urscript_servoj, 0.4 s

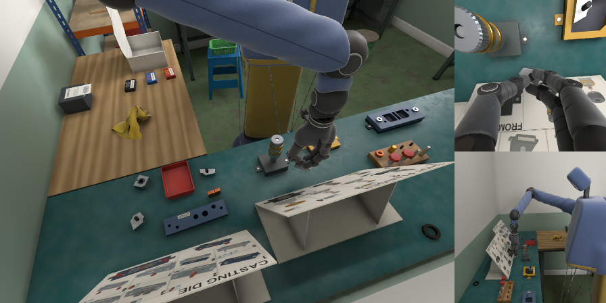R joints 107 21 -113 117 -67 7 84, 628 -4 112, -1 2 -100, -18 98 2, 0, tips 0 -11 175, 15 12 178, -15 1 174. Torso joints 696. Base. Camera 1044 -218 721, -60 -5 -80, -1 100 -5
servoj([1.8715, 0.3696, -1.9741, 2.0457, -1.1720, 0.1268, 1.4654])
rq_move(255)
set_thumb([0.000, -0.011, 0.175])
set_index([0.015, 0.012, 0.178])
set_middle([-0.015, 0.001, 0.174])
set_torso([0.696])
set_base([0.000, 0.000, 0.0000])

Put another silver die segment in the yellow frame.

servoj([1.8756, 0.2932, -1.9593, 2.0893, -1.1387, 0.1334, 1.2716])
set_thumb([0.000, 0.003, 0.169])
set_index([0.015, -0.008, 0.169])
set_middle([-0.015, -0.005, 0.172])
set_base([0.000, 0.000, 0.0002])
